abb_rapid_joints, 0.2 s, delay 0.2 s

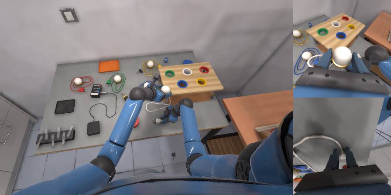R joints 12 4 82 28 -87 -93, 468 -192 867, 9 46 -88, -98 19 0, 24. L joints -34 17 91 25 -59 151, 543 -201 1085, 40 -72 -57, -87 -49 0, 61. Torso joints 818. Base. Head -11 56. Camera 97 -12 1731, 54 -10 -83, -19 -98 0
T_ROB_R: MoveAbsJ [12.1,4.2,81.9,27.9,-87.2,-92.9], vmax, fine, tool0;
T_ROB_R: g_MoveTo 24.3;
T_ROB_L: MoveAbsJ [-34.5,17.2,91.4,25.0,-59.2,151.0], vmax, fine, tool0;
T_ROB_L: g_MoveTo 61.2;
Set_torso [818.0];
Set_base [0.0,0.0,0.0];
Set_head [-10.8,56.5];

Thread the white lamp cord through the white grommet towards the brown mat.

T_ROB_R: MoveAbsJ [12.0,4.1,82.1,27.8,-87.1,-92.8], vmax, fine, tool0;
T_ROB_L: MoveAbsJ [-34.5,17.2,91.6,25.1,-59.2,151.0], vmax, fine, tool0;
T_ROB_L: g_MoveTo 51.3;
Set_base [0.1,0.0,0.0];
